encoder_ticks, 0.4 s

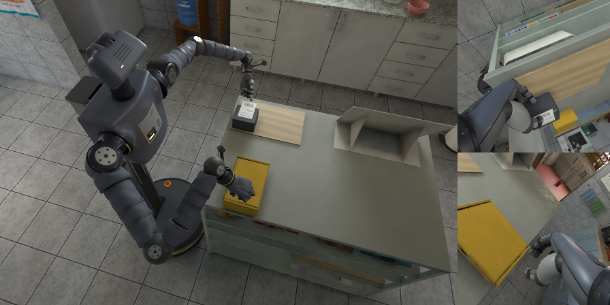R joints 60 36 -58 119 44 -96 50, 507 -111 1041, -5 -8 -100, 97 24 -7, 28, tips 15 25 124, 23 68 125, 6 69 126, -10 40 67, -22 39 60. L joints 6 78 -28 57 144 -83 65, 411 525 953, 34 -94 0, 0 0 100, 19, tips 15 -23 125, 15 -70 126, 6 -44 74, -10 -40 66, -21 -39 60. Torso joints 759. Base. Camera 586 -565 2002, -15 54 -83, 96 28 1
2732,2458,1388,3401,2550,958,2621,28,15,25,124,23,68,125,6,69,126,-10,40,67,-22,39,60,2116,2939,1731,2700,3690,1104,2786,19,15,-23,125,15,-70,126,6,-44,74,-10,-40,66,-21,-39,60,759,0,0,2048

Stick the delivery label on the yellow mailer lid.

2732,2457,1388,3400,2550,958,2621,28,15,25,124,24,68,125,6,69,126,-10,40,67,-21,38,59,2042,2983,1738,2807,3749,1191,2791,5,15,-35,122,16,-60,123,6,-44,73,-10,-40,65,-21,-39,59,759,0,0,2048
